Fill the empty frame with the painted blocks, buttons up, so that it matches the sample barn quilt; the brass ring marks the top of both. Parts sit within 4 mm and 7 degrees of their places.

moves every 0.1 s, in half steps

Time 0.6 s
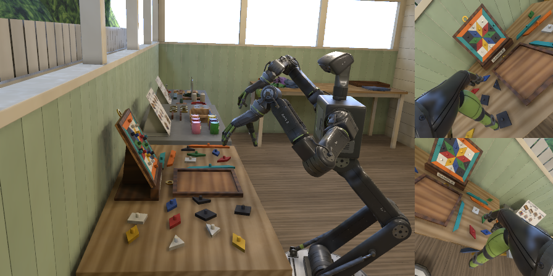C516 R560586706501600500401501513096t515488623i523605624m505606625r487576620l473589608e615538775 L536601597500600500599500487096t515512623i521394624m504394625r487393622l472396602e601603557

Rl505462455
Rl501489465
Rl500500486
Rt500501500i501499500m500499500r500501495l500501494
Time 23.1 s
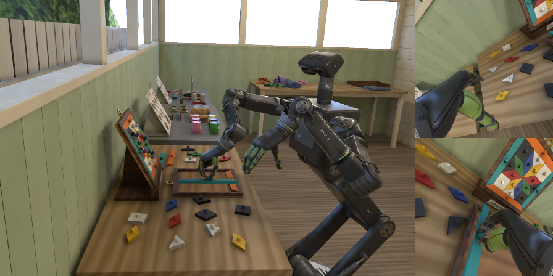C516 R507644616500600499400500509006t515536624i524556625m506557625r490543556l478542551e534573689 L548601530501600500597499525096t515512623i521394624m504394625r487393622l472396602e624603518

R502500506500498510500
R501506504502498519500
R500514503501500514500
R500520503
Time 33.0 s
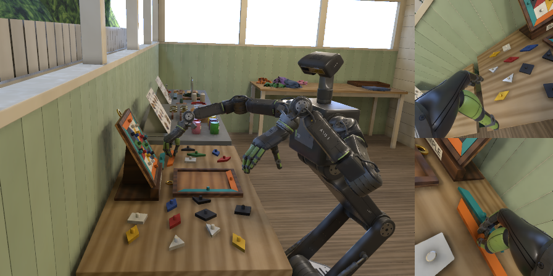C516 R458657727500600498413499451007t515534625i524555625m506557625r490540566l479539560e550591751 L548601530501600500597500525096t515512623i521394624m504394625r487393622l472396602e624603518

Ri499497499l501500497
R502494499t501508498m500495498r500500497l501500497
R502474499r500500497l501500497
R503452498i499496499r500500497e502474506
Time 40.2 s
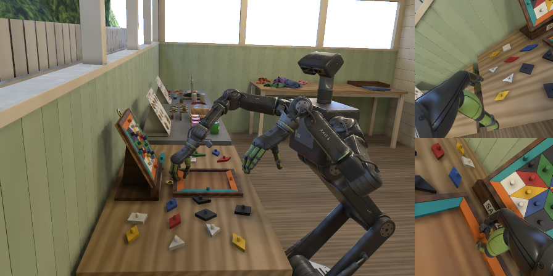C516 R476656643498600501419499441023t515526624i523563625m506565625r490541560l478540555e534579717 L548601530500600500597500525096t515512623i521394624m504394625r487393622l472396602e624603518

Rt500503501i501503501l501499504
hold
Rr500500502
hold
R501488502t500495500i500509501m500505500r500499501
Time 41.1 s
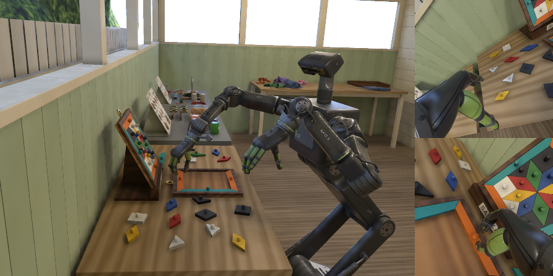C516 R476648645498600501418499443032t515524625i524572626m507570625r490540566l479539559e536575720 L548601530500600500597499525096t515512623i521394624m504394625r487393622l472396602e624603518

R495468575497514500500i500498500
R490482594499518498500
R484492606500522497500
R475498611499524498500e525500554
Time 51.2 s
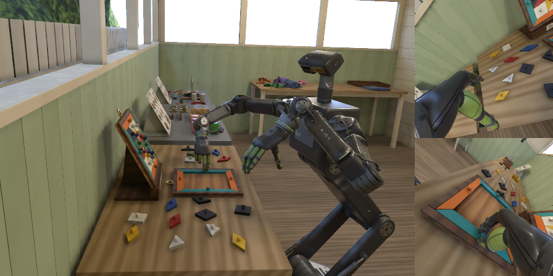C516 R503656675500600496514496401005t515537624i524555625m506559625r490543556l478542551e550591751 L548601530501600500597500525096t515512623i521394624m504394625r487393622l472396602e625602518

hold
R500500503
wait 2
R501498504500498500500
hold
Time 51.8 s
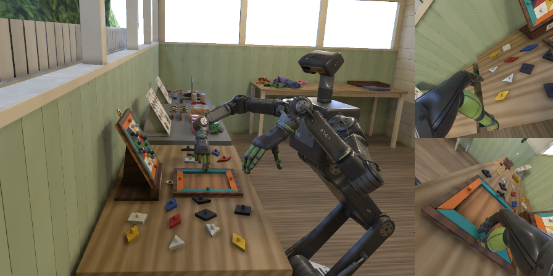C516 R503655676500600496515496401005t515537624i524555626m506559625r490543556l478542551e550591751 L548601530500600500597500525096t515512623i521394624m504394625r487393622l472396602e625602518

R501500504500498500500
hold
hold
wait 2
Rt500504499i499498499m500497499
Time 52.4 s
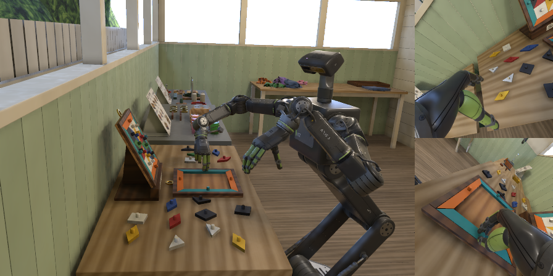C516 R503656676500600496515496401005t515537624i524555626m506559625r490543556l478542551e550591750 L548601530500600500597500525096t515512623i521394624m504394625r487393622l472396602e625602518

Rt500499500i500499500m500499500
Rt500498500i500502500m500502500
Rt500496500i500504500m500504500
Rt500493500i500509499m500507499r500499502l500499501
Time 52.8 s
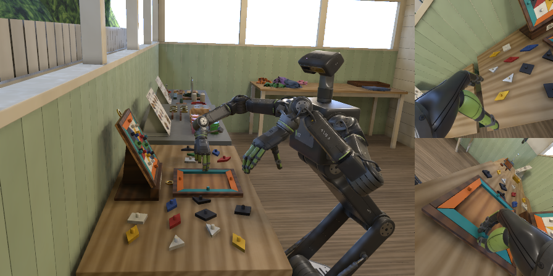C516 R503656676500600496515496401010t515535624i524558626m507562626r490543556l478542551e550591751 L548601530500600500597500525096t515512623i521394624m504394625r487393622l472396602e625602518

Ri500509499m500506499r500500504l501497503
Rt500495501m500503500r500499505l500498505
Rt500496500i500502500m500499500r500497505
Rt500496500i500499500m500497500r500497504l500500502
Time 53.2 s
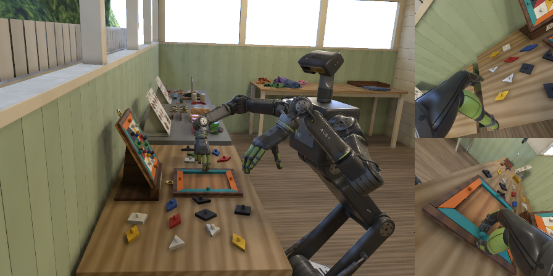C516 R503656676500600496515496401022t515530624i524566625m507567625r490542560l478539555e550591751 L548601530500600500597500525096t515512623i521394624m504394625r487393622l472396602e625602518

Rr500498503l501500502
Rr500500502
Rt500498501i500500501r500500502l500500502
Rt500499501l500500502
R500488500t500493500i500505500m500505500r500501501
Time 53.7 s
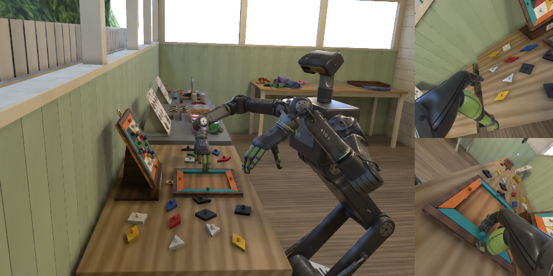C516 R503656676500600496515496401022t515528624i524565626m507565625r490540565l478539558e550591751 L548601530500600500597500525096t515512623i521394624m504394625r487393622l472396602e625602518

R501468502t500492500l501500502
R501452492500504500500t500496500
R500450474500512500500t500501500e495472497
R499460453500526500500
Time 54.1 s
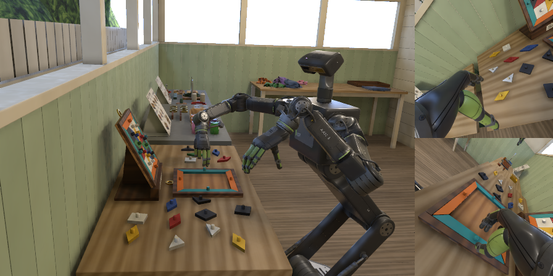C516 R503648673500600496511496401033t515522624i524570625m507569625r490541566l479539560e550587751 L548601530501600500597500525096t515512623i521394624m504394625r487393622l472396602e625602518

R498470430500540500500
R498482413502548499500
R497490406500550500500e469456451
R497496406500552500500e466438435
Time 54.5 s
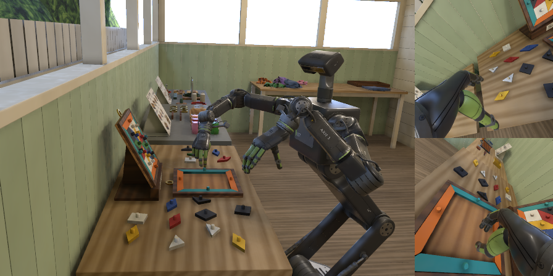C516 R502644659500600498482498402031t515523624i524570625m507570625r490541566l479539560e545580743 L548601530501600500597499525096t515512623i521394624m504394625r487393622l472396602e625602518

R498496410500550500500
R502498415500548500500e469466422
R499498412500550500500e470490419
R497500403500556500500e468504401
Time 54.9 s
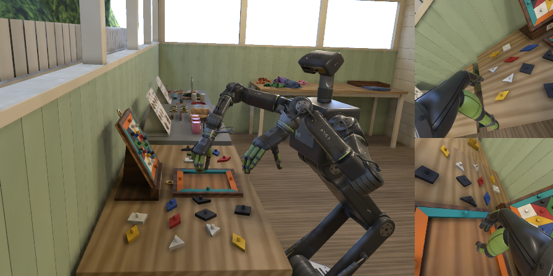C516 R502644636500600499443499418031t515524624i524570625m507570625r490541566l479539560e538572726 L548601530500600500597500525096t515512623i521394624m504394625r487393622l472396602e625602518

R497498396500560500500e473504384
R496496391498562501500e480504368
R497498396500560500500e492504364
R497498408500554500500
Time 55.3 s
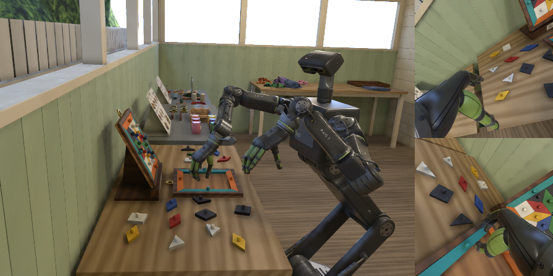C516 R501644613501600500413500450031t515524624i524570625m507570625r490541566l479539560e533572699 L548601530501600500597499525096t515512623i521394624m504394625r487393622l472396602e625602518

R499506424500544500500
R501524446500534500500
R500532464498524501500
R500530477500516503500
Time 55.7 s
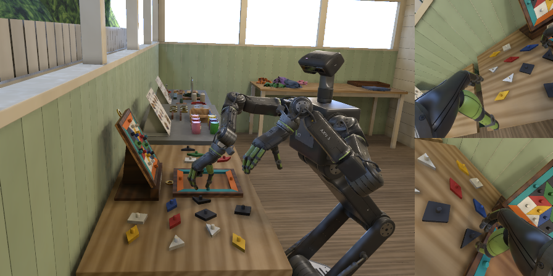C516 R500649599501600500403501475031t515524624i524570625m507570625r490541566l479539560e535578680 L548601530501600500597499525096t515512623i521394624m504394625r487393622l472396602e625602518

R500522490501508502500
R503514498
R501506502
R501502502
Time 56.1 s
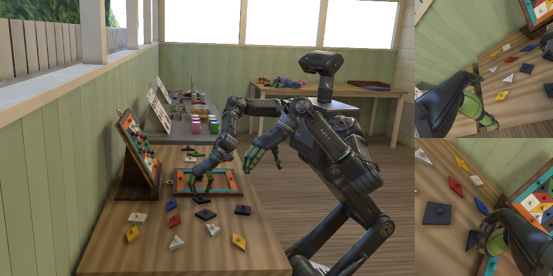C516 R500652598501600500402501478031t515524624i524570625m507570625r490541566l479539560e536580676 L548601530500600500597500525096t515512623i521394624m504394625r487393622l472396602e625602518

hold
hold
hold
hold
R501504504497500500500t500505500i500496500m500496500
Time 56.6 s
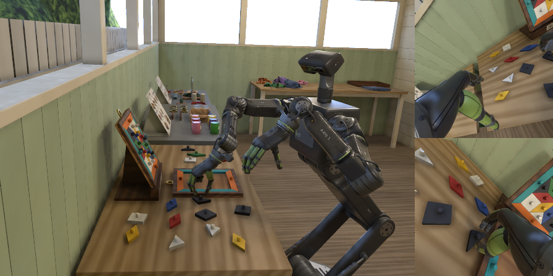C516 R500653598500600500402500478031t515524624i524570625m507569625r490541566l479539560e536581676 L548601530500600500597500525096t515512623i521394624m504394625r487393622l472396602e625602518

R499512506
R499520506t500505500i500496500m500495500
R501522504t500504500i500496500m500495500e502508493
R504516502t500504500i500496500m500495500
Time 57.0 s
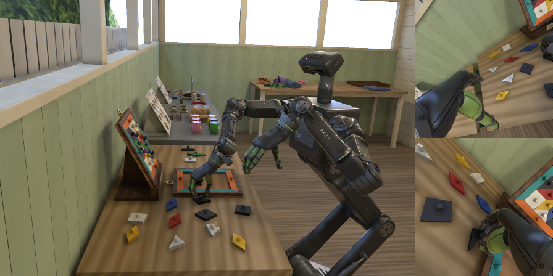C516 R500658598501600499402500478019t515530624i524564625m507563625r490541566l479539560e536583676 L548601530501600500597499525096t515512623i521394624m504394625r487393622l472396602e624603518

R503504500t500504500i500496500m500495500
R501500502t500504500i500496500m500495500
Rt500504500i500496500m500495500
Rt500504500i500496500m500495500
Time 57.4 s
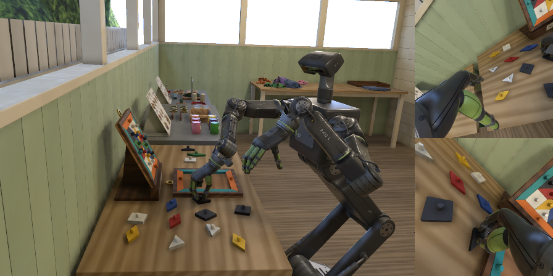C516 R500658598501600499402500478010t516534625i524559625m507557625r490541566l479539560e536583676 L548601530501600500597499525096t515512623i521394624m504394625r487393622l472396602e624603518

Rt499500500i500495500m500499500
Ri500495500m500501500
Rt500502499i499500500m500498499
Rt501508498i499500499m500496498l500500499
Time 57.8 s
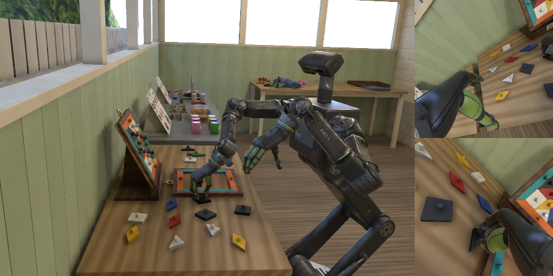C516 R500658598501600499402500478008t515534624i524557626m507557625r490541566l479539560e536583676 L548601530500600500597500525096t515512623i521394624m504394625r487393622l472396602e624603518

Rt501511497i499498499m499495498r500500497l500500497
hold
Rt500508498i499496499r500500497l501500497
R501492502m500495498r500500497l501501497
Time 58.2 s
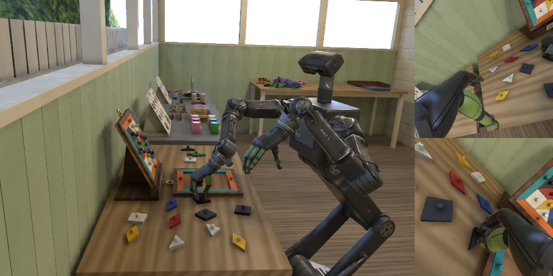C516 R500658598501600499402500478006t516536624i524557626m506556625r490540563l479539557e536583676 L548601530500600500597500525096t515512623i521394624m504394625r487393622l472396602e624603518

R501472502
R502452506r500500497l500500498
R502444522500498500500r500500497l500500498
R503448539500494500500
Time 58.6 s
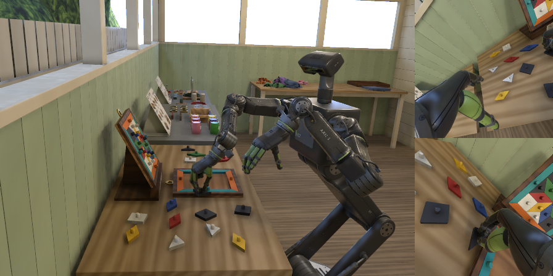C516 R500649601500600499403500477006t515536624i524557626m506556625r490540559l479540553e536578679 L548601530500600500597500525096t515512623i521394624m504394625r487393622l472396602e624603518

R502460564500490500500e489464567
R505472588500488500500i499496498r500501498l500501498e489466590
R506484605500486500500t500509497e494474612
R506494615500484500500t500510497i499495498m500495498e501484621
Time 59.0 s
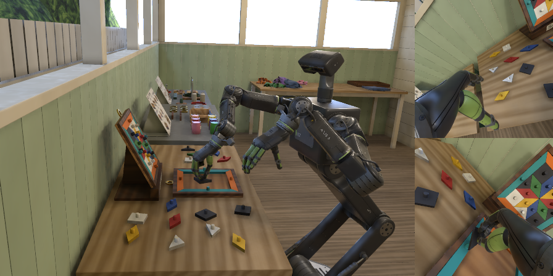C516 R501644620500600499405500468006t515536624i524557625m506556625r490541557l478541551e533571699 L548601530500600500597500525096t515512623i521394624m504394625r487393622l472396602e625602518

R507498619500482500500r499501499l500501499e511490624
R507498619499482498500e521496624
R506496617499482498500r499502499e531500621
R508498616502482499500e540504616
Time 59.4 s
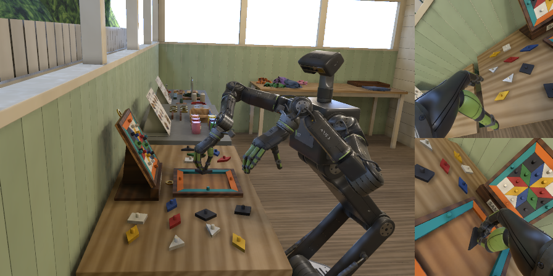C516 R502644643500600498410499457006t515536624i524557625m506556625r490542556l478542551e538570727 L548601530500600500597500525096t515512623i521394624m504394625r487393622l472396602e625602518

R508500603502484499500e544502598
R506500589500488500500e543502581
R503498569500490500500
R504500553500492500500
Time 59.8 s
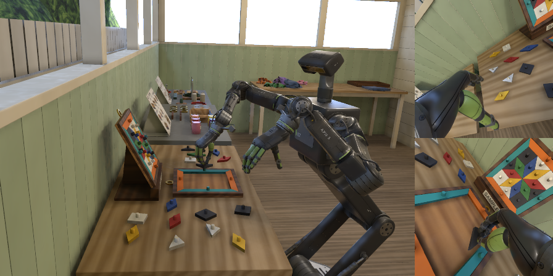C516 R503644664500600498415499447006t515536624i524557625m506556625r490543556l478542551e548571745 L548601530500600500597500525096t515512623i521394624m504394625r487393622l472396602e625602518

R503512536502496499500
R502524522502498499500
R500528510
R501524504
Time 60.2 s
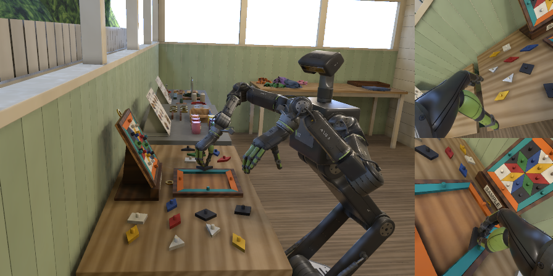C516 R503649667501600498416500446006t515536624i524557625m506556625r490543556l478542551e550574749 L548601530501600500597499525096t515512623i521394624m504394625r487393622l472396602e625602518

R501516502
R503510500
R503504500
hold
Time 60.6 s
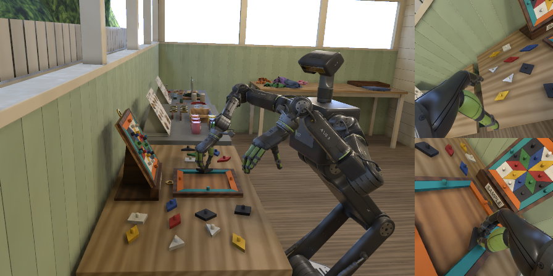C516 R503651667501600498416500446006t515536624i524557625m506556625r490543556l478542551e549575749 L548601530500600500597500525096t515512623i521394624m504394625r487393622l472396602e625602518

hold
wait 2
R501500502500494500500
R501502502502488499500
R501502502502488499500
